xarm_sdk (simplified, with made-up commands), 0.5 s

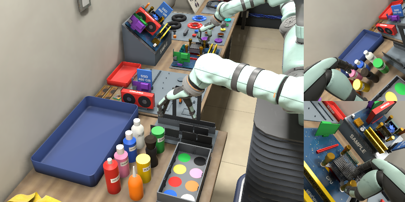R 524 -461 61, -1 -1 -100, 99 11 -1, 11, tips 13 27 104, 20 49 105, 5 52 106. L 425 407 234, -6 0 -100, -100 -1 6, 81, tips 13 10 103, 18 -89 104, 3 -90 105. Base. Camera 216 1151 841, 30 -76 -58, -94 -34 -4
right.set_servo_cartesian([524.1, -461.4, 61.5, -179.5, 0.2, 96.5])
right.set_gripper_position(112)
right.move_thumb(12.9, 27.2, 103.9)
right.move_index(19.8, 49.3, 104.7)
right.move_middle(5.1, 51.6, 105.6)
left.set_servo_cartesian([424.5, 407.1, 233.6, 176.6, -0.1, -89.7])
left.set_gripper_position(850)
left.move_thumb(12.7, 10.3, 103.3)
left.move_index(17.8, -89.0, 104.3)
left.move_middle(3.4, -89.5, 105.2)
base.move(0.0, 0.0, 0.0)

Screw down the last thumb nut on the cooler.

right.set_servo_cartesian([526.6, -462.7, 62.1, -180.0, 0.3, 39.7])
right.set_gripper_position(0)
right.move_thumb(14.0, 41.5, 99.3)
right.move_index(19.0, 43.7, 102.4)
right.move_middle(5.0, 41.7, 101.6)
left.set_servo_cartesian([424.5, 406.9, 233.7, 176.6, 0.0, -89.7])
base.move(0.0, -0.1, 0.0)
